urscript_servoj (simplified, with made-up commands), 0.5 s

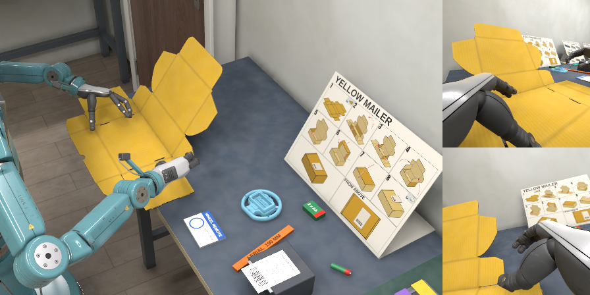R joints 7 58 -19 114 31 -15 83, 521 -250 104, 39 76 -52, 92 -34 20, 55, tips 15 11 124, 21 81 126, 4 81 125. L joints 18 40 -34 112 60 -29 26, 454 77 39, -1 -75 -66, -95 21 -23, 96, tips 15 13 123, 21 -102 125, 4 -106 125. Torso joints 274. Base. Camera 41 -1358 1214, 37 65 -66, 87 -49 0
right: servoj([0.1289, 1.0194, -0.3331, 1.9975, 0.5419, -0.2580, 1.4547])
right: rq_move(108)
right: set_thumb([0.015, 0.011, 0.124])
right: set_index([0.021, 0.081, 0.126])
right: set_middle([0.004, 0.081, 0.125])
left: servoj([0.3077, 0.6953, -0.6008, 1.9554, 1.0510, -0.5125, 0.4565])
left: rq_move(0)
left: set_thumb([0.015, 0.013, 0.123])
left: set_index([0.021, -0.102, 0.125])
left: set_middle([0.004, -0.106, 0.125])
set_torso([0.274])
set_base([0.000, 0.000, 0.0000])

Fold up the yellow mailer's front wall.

right: servoj([-0.3980, 0.5042, -0.0883, 2.2854, -0.0306, -0.2196, 1.2134])
right: rq_move(118)
right: set_thumb([0.015, 0.014, 0.125])
right: set_middle([0.004, 0.080, 0.125])
left: servoj([0.5497, 0.7044, -0.7638, 1.8606, 1.2169, -0.6154, 0.1239])
left: set_index([0.021, -0.106, 0.124])
set_base([0.000, 0.000, -0.0001])
